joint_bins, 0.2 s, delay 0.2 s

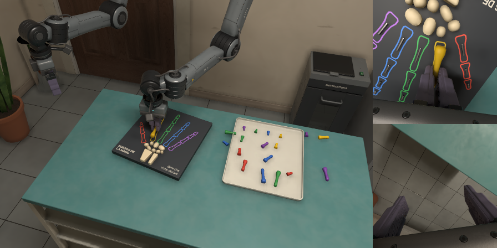R joints 29 3 0 79 9 -108 22, 583 -276 187, 0 1 -100, 52 85 0, 94. L joints 13 -5 -9 79 -49 -94 -104, 466 94 52, 0 1 -100, 29 -96 0, 10. Torso joints 573. Base. Camera 1099 608 892, -60 -36 -72, -51 86 0

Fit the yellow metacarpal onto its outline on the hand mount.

128 128 128 128 128 128 128 255 129 131 124 124 130 133 129 0 128 128 128 128
